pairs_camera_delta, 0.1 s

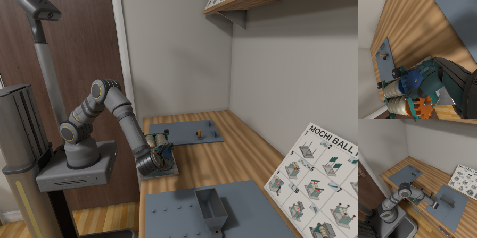R -63 151 893, -17 -35 92, 56 74 39, 49, tips 11 9 105, 19 69 105, 6 71 105. Base. Camera 1391, -5 -93 -37

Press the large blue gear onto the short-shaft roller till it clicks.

position x=+0 y=+1 z=-1 rotation rx=+0.0 ry=+0.0 rz=-0.1 grip=-15 thumb thumb_x=+3 thumb_y=+31 thumb_z=-7 index index_x=+2 index_y=-14 index_z=-1 middle middle_x=-2 middle_y=-16 middle_z=-4 | base forward=+0 left=+0 turn_left=+0.0
